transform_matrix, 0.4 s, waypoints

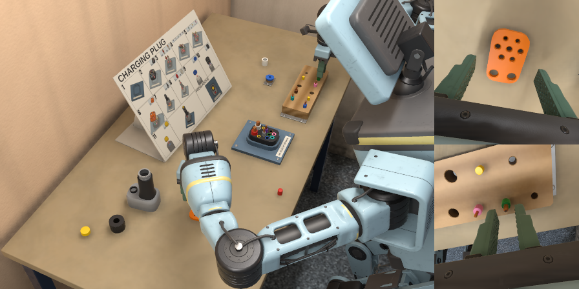R 433 -360 71, -1 0 -100, 11 -99 0, 22. L 502 307 45, 0 -1 -100, 96 27 0, 76. Base. Camera 42 989 1091, 36 -60 -71, -86 -52 0
right matrix: 0.994 0.113 -0.005 0.433 0.113 -0.994 -0.001 -0.360 -0.005 0.001 -1.000 0.071; gripper: 0.022
left matrix: -0.270 0.963 0.002 0.502 0.963 0.270 -0.006 0.307 -0.006 0.000 -1.000 0.045; gripper: 0.076
base: 0.000 0.000 0.000

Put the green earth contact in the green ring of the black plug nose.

right matrix: 0.995 0.104 -0.005 0.433 0.104 -0.995 -0.003 -0.360 -0.006 0.002 -1.000 0.062
left matrix: -0.270 0.963 0.002 0.502 0.963 0.270 -0.006 0.307 -0.006 0.000 -1.000 0.046
